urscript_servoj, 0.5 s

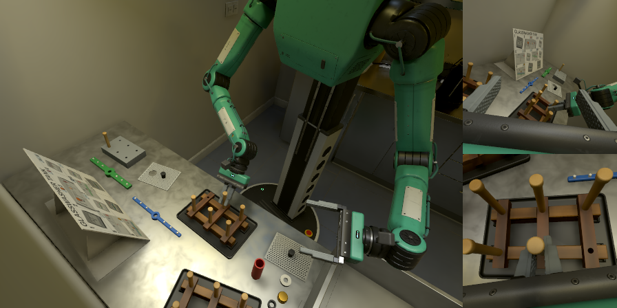R joints 26 16 -80 89 -6 -58 -116, 483 56 91, 59 24 -77, 38 -92 0, 12. L joints -15 23 24 101 109 -73 114, 466 362 317, 57 -82 -10, -77 -57 29, 110. Torso joints 903. Base. Camera 844 482 848, -49 -55 -68, -79 61 7
servoj([0.4624, 0.2729, -1.3964, 1.5538, -0.1088, -1.0141, -2.0177]) # right
rq_move(227) # right
servoj([-0.2550, 0.3979, 0.4176, 1.7590, 1.8966, -1.2781, 1.9937]) # left
rq_move(0) # left
set_torso([0.903])
set_base([0.000, 0.000, 0.0000])

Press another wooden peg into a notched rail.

servoj([0.4577, 0.2577, -1.4023, 1.4965, -0.1136, -0.9782, -2.0084]) # right
rq_move(254) # right
servoj([-0.2493, 0.3999, 0.4148, 1.7539, 1.8954, -1.2778, 1.9961]) # left
set_torso([0.902])
set_base([0.000, 0.000, -0.0001])
